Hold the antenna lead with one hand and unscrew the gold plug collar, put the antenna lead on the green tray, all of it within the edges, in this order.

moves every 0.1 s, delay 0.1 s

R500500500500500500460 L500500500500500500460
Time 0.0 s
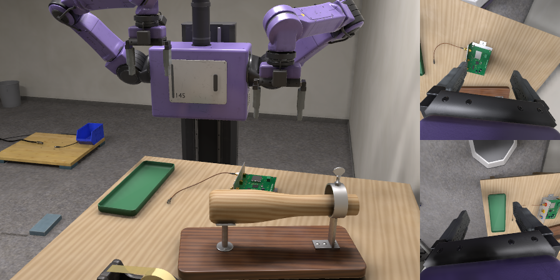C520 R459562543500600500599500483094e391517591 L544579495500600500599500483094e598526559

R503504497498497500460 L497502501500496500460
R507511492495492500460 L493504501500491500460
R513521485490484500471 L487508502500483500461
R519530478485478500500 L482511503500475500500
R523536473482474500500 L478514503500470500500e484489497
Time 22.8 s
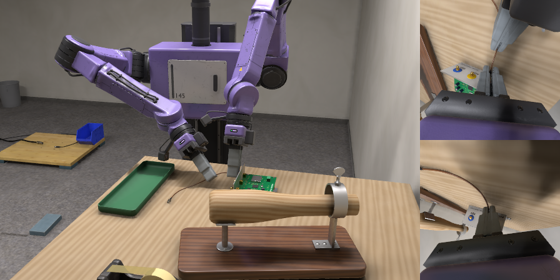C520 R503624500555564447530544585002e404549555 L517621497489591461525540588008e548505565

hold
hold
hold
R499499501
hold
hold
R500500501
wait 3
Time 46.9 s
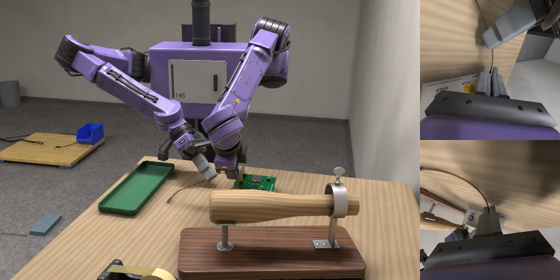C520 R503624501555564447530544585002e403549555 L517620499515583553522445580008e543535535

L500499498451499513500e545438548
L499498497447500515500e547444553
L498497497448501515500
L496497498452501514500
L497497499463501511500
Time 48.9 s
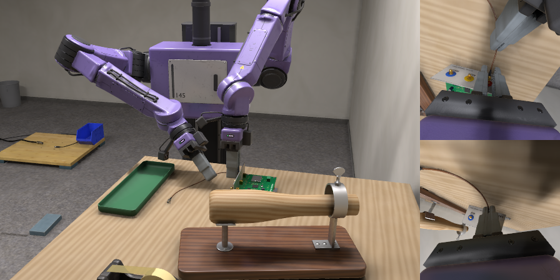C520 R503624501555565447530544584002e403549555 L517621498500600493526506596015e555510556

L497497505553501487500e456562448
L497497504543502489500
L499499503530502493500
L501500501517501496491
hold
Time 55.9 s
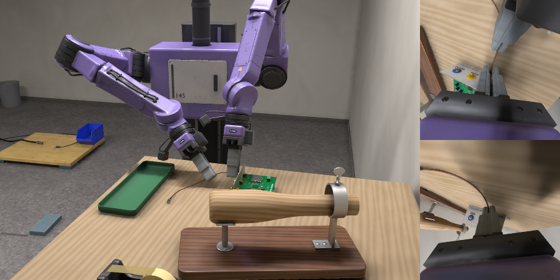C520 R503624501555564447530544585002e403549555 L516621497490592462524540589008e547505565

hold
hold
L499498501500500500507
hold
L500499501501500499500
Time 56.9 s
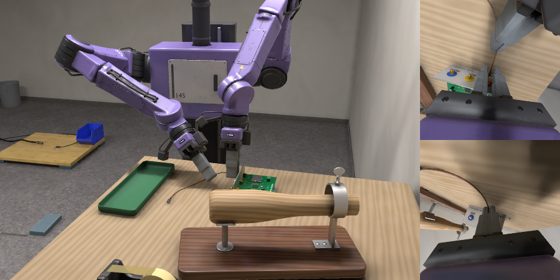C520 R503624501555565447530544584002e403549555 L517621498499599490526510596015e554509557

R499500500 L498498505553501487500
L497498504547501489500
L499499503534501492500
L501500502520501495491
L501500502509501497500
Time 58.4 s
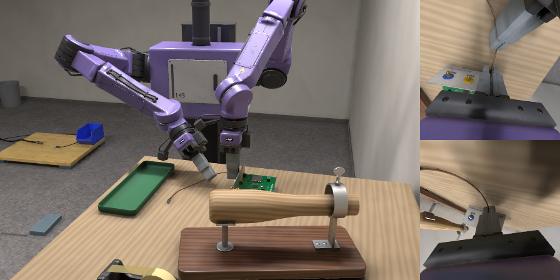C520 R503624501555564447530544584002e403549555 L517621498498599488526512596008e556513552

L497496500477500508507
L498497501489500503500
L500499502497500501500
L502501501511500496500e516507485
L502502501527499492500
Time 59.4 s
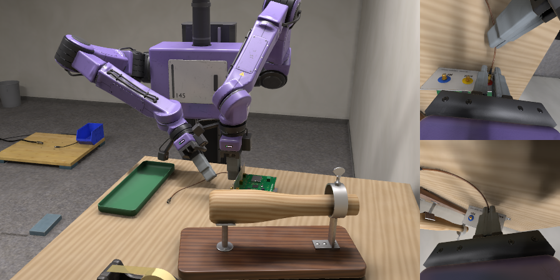C520 R503624501555565447530544584002e403549555 L518621498507597522524477594015e551517548

L498498503533502492500
L500500501519501495491
L501500501509501497500
hold
hold
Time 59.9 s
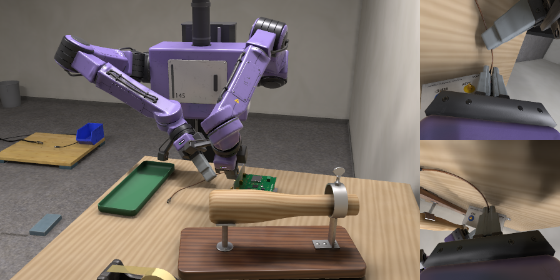C520 R503624501555565447530544585002e403549555 L517620499515581556522442578008e541535535

L500500501494499502500
L499499500480499506500
L498499499464499510500
L499499498453500513500e522433555
L499498497448500514500e530439559
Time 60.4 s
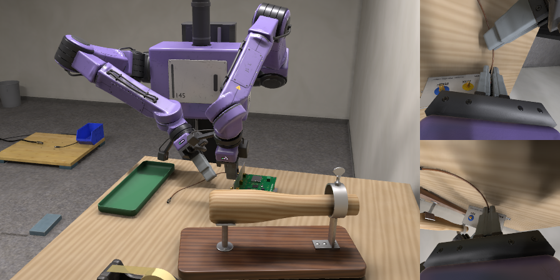C520 R503624501555564447530544585002e403549555 L517621499509594534524465590008e543526540

L499497497448500514500e525451557
L498497498451500513500
L498497499463500511500
L498497500476500507507
L499497501489500504500
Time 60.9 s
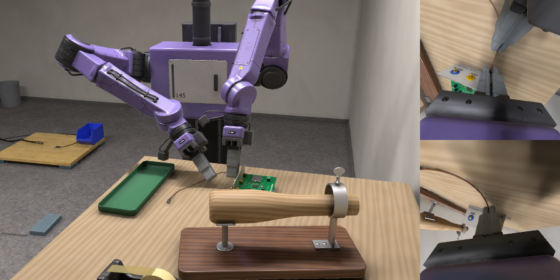C520 R503624501555565447530544585002e403549555 L516621497491594467525535590008e547506563

L500498501496500501500
hold
L501501500501500499500
L500501500512500496500
L500501502527500492500
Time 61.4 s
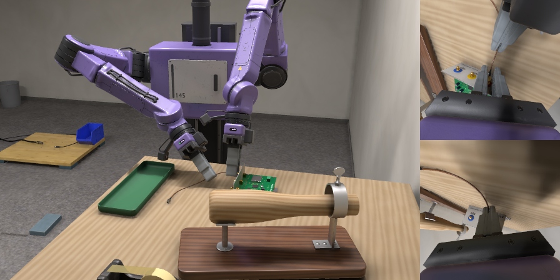C520 R503624501555564447530544585002e403549555 L516620498490592462524540588015e544505567

L501501502541500489500
L504501503550499486500e507541441
L503499503554500486500e481551442
L500498504553500486500
L498497504547501488500
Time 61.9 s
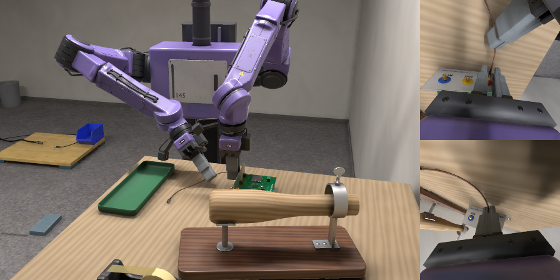C520 R503624501555565447530544584002e403549555 L517621498506598521524478594015e549516549

L499499503533501491500
L501500502520501495491
hold
L500500501504501499500
L500500501
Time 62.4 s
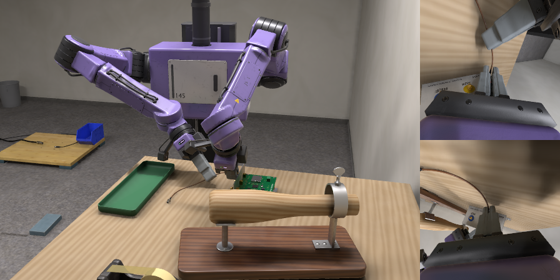C520 R503624501555565447530544585002e403549555 L517620499515581556522442578008e541535535

L500500501496500501500
L499499500481499505500
L498499499466499510500
L498499498453500513500e523432554
L499497497448500514500e531438559
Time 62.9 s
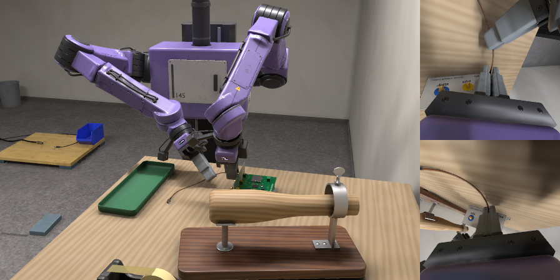C520 R503624501555564447530544585002e403549555 L517621499509593536524463590008e543527540

L499497497448500514500e530450556
L499497496450500513500e513462552
L498497498459500512500e490473546
L498496500475501509500
hold
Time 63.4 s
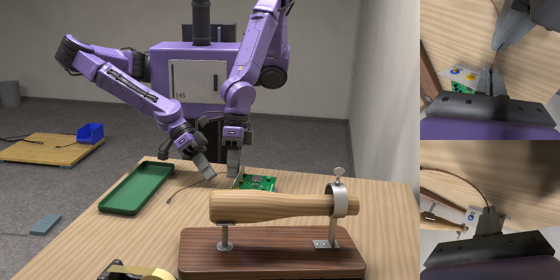C520 R503623501555564447530544584002e403549555 L516621497492593465525536590008e550507562

R499500500
hold
hold
hold
hold
L499498501499500500507
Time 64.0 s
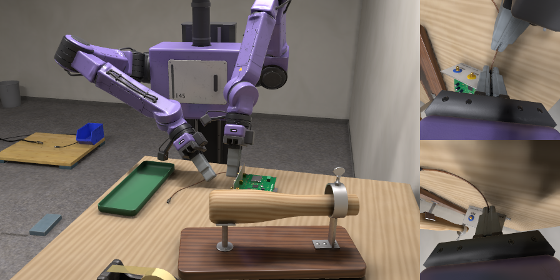C520 R503624501555565447530544585002e403549555 L516621497489592461524540588008e548505565

hold
hold
hold
L500501500506499498500
L500502501520499494500
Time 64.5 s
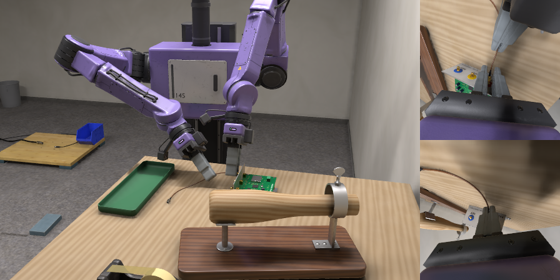C520 R503624501555564447530544584002e403549555 L516620498489591461524541588015e547505566

L501501502535500490500e533525454
L504501502547500487500e511536446
L504500504554500486500e477544446
L500499505555501486500e458554448
L496497506552501487500
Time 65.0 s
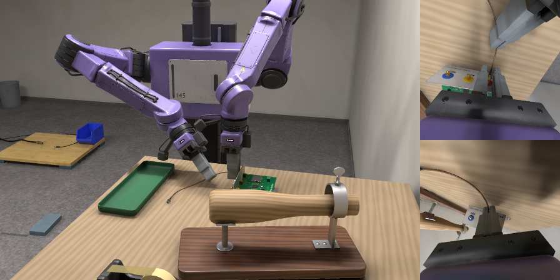C520 R503624501555565447530544584002e403549555 L518621498503600506525493597015e553515550

L497497504539502490500
L499499502526502494491
L501500501513501497500
hold
hold
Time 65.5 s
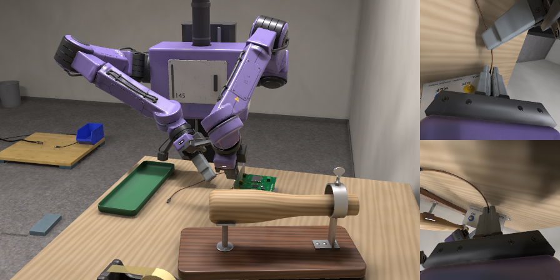C520 R503624501555565447530544585002e403549555 L517620499515582556522442579008e541535535

L500500501499500500500
L500500501487500503500
L499499499472499507500
L499499498458499512500
L499498497450500514500e526434558
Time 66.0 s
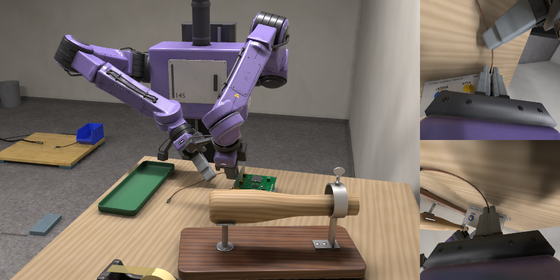C520 R503624501555564447530544585002e403549555 L517620499513588546523452585008e543529538

L499497497447500514500e531444559
L499497497449500514500
L498497498456501513500
L498497499470500509500
L499497500483500505507
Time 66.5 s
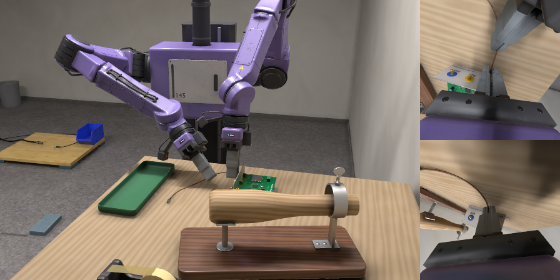C520 R503624501555564447530544584002e403549555 L516621498493597475526526593008e549507561

hold
hold
hold
L500501500506500498500
L500502501520500494500e526511474
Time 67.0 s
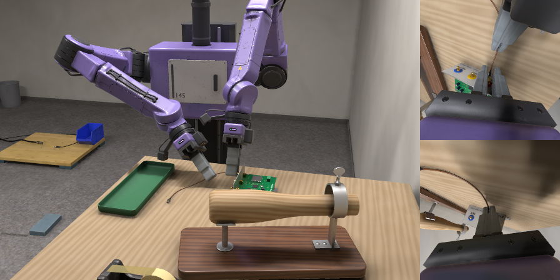C520 R503624501555564447530544584002e403549555 L516620498489591461524541588015e544505567

L501501502534500490500
L503501503546500487500
L504500503552500486500e489545442
L501499504553500486500e471555443
L498497504551501487500
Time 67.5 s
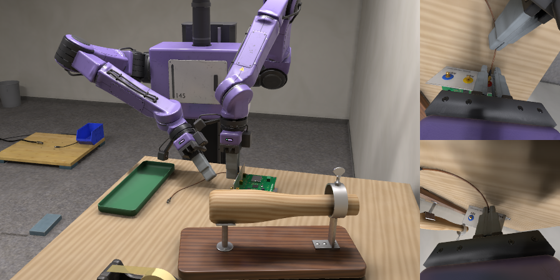C520 R503624501555565447530544584002e403549555 L517621498502600506526494596015e551514551

L498498504540501489500
L500499502527501493491
L501500501514501496500
hold
hold
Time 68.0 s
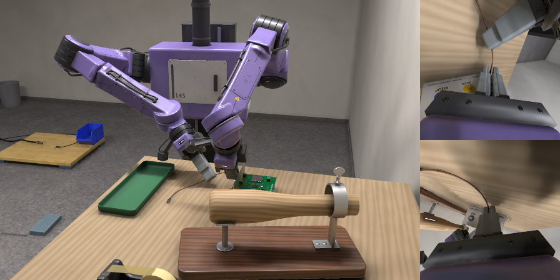C520 R503624501555565447530544585002e403549555 L517620499515582555522443579008e542534535

hold
L500500501489500503500
L499499499474500507500
L498499498459499512500
L499498497450500514500e527434557
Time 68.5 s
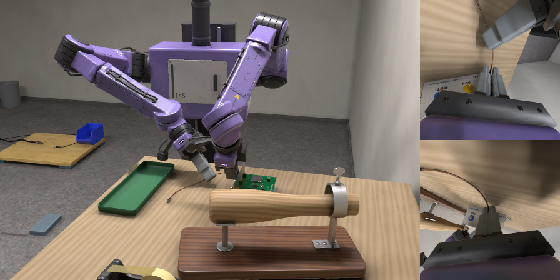C520 R503624501555564447530544585002e403549555 L517620499513587547523451584008e542530538

L499497497447500514500e532443558
L499497496449500514500e524456554
L498497497453500513500e499467551
L498497499466500511500
hold
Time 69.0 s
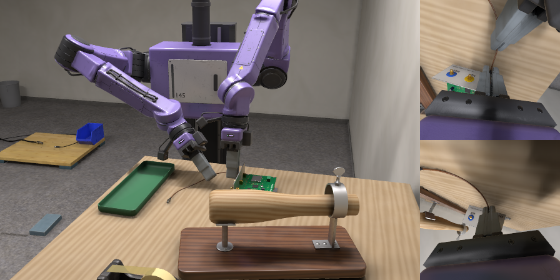C520 R503623501555564447530544584002e403549555 L516621498494597476525525593008e551508560

hold
hold
hold
hold
L499497502500500500507
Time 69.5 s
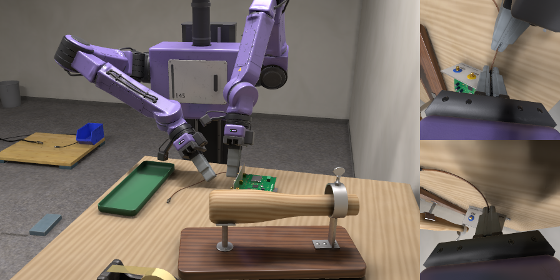C520 R503624501555565447530544585002e403549555 L516621497489591461524541588008e546505566

hold
hold
hold
L500501499506500498500
L500502500519500494500
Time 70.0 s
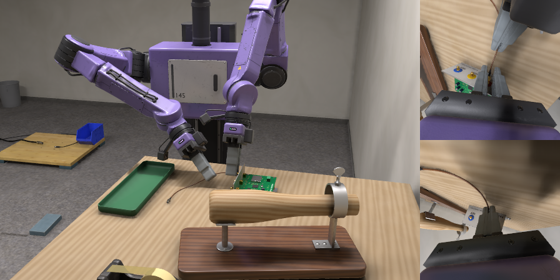C520 R503624501555564447530544584002e403549555 L516620498489591461524541588015e547505566

L501501501534500490500
L502501503546500487500e521539443
L502500504552500486500
L500499505553501487500
L499498504548501488500
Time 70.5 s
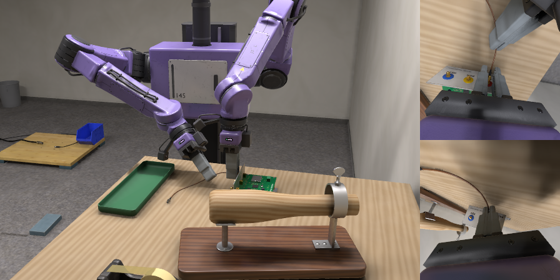C520 R503624501555565447530544584002e403549555 L517621498503600505525494597015e555515549

L500498503538501491500
L501499502527501493500
L501500502516501495500
L500500501509500497491
hold
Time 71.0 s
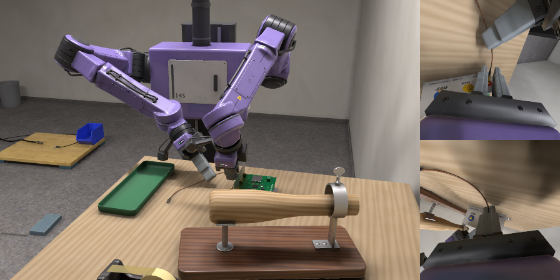C520 R503624501555565447530544585002e403549555 L517620499514583554522444580015e546535534

hold
hold
L500500501498500500500
L499500501490500503500e510482508
L499500500481500505500
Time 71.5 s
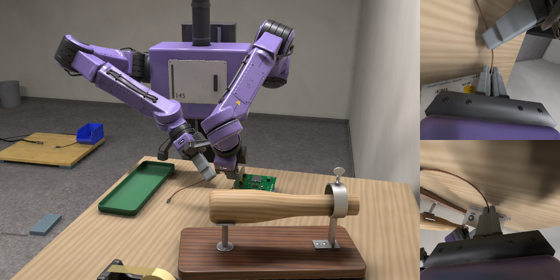C520 R503624501555564447530544585002e403549555 L517620499515581556521442578008e545537533

L498500499474500507500
L498499499472500508500
L498498499472500508500e521462531
L498498499472500508500
L498498499472500508500
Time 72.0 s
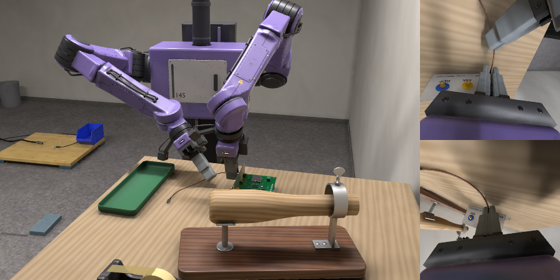C520 R503624501555564447530544585002e403549555 L517621499507596526526473593008e552522543

L498497499472500508500
L498497499472499508500
L498497499474499508500
L499498500482500506500
hold
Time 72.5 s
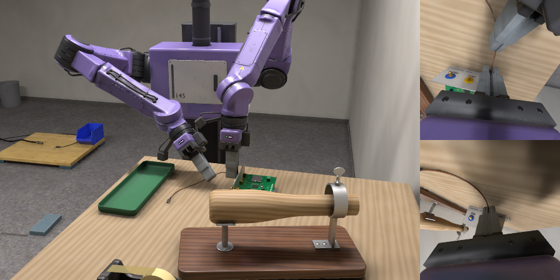C520 R503624501555565447530544585002e403549555 L516621498496599485526515595008e554510557

hold
hold
hold
hold
L499498501
hold
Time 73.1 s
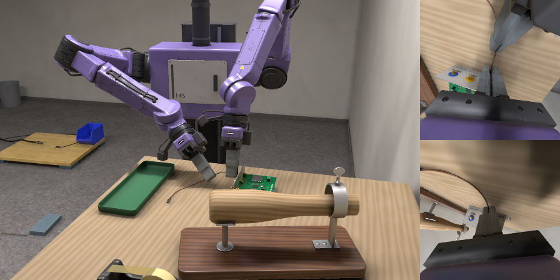C520 R503624501555565447530544585002e403548555 L516621498493597477526524594008e553508560

L498498501
hold
hold
hold
hold
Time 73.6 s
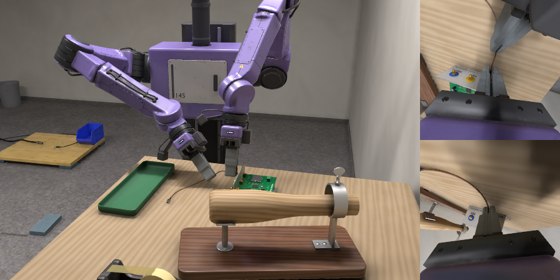C520 R503624501555564447530544584002e403548555 L515620498493597477526524594008e553508560

hold
R498500501 L498501501
R495500502 L497500502
R493500502 L495500502
R492499502 L494499502
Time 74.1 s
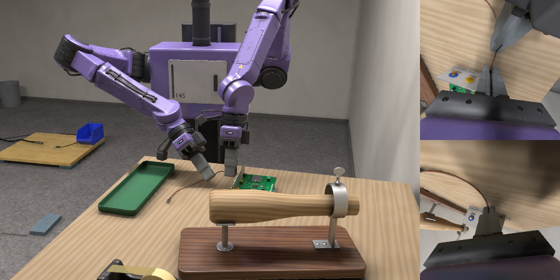C520 R502624501555564447530544584002e402548555 L515620498493597477526524594008e553508560

R493494502 L494495501
R494489502 L494489501
R496486501e500483507 L496485501e505495507
R498485501e503481507 L498484501499500500518e506495507
R499489501e504485505 L500489501e505497505
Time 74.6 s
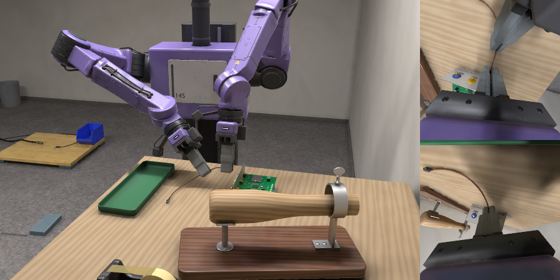C520 R499620502555564447530544584002e400545558 L512617499493597477526524594008e552507561

Re503491503 Le503498503
R500498500
hold
hold
hold
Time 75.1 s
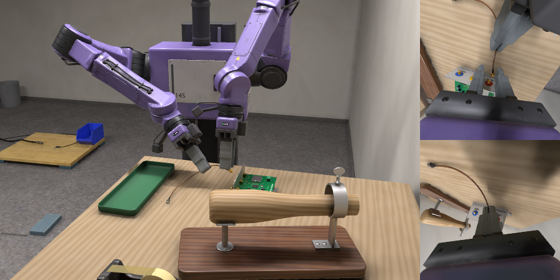C520 R499618502555564447530544585002e401542559 L512615499493597476526525593026e554506563

hold
L500498500500500500514
L500489501
R500499500500501500500 L501477503
R499495500502504499500 L503463505501503499500
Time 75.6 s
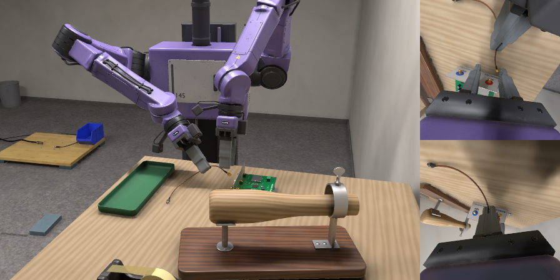C520 R499618502555564447530544585002e401541559 L513613499493597476526525593040e554506563

R497490500505509499500 L507454506501507498540e529492520
R495482500508515499500 L513454503502516497540e539498514
R494476500511520499500 L519459499503524496525
R493470499513525498500 L524467496503530495500
R492467499515528498500 L525471494503532495500
